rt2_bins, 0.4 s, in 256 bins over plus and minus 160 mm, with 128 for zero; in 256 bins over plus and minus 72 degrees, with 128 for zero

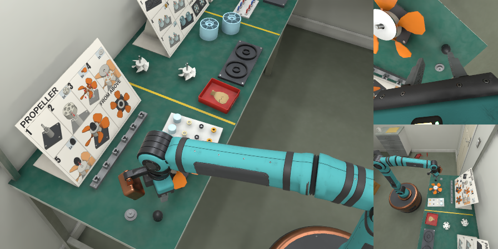R 677 127 922, 1 0 -100, -78 62 0, 51. Camera 395 512 1920, 27 -52 -81, -87 -49 2

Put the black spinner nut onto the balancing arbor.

0 123 148 97 128 128 150 145
